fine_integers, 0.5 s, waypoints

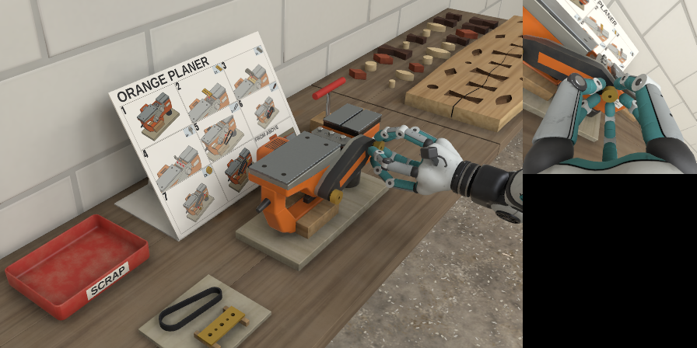R 647 -477 153, 100 -1 0, -1 -99 -13, 31, tips 0 -24 147, 23 -7 147, 14 19 146, -14 19 147, -23 -8 147. Base. Camera 238 385 698, 53 -65 -54, -78 -63 0
64685,-47692,15344,-21549,1527,-21577,3149,0,-2405,14699,2276,-750,14684,1403,1922,14650,-1362,1899,14666,-2271,-760,14670,0,0,0

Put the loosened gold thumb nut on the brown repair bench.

64699,-47650,15365,-14990,9948,-15105,3137,0,-2444,14747,2264,-741,14687,1384,1898,14639,-1394,1827,14673,-2352,-815,14700,-6,-4,-1
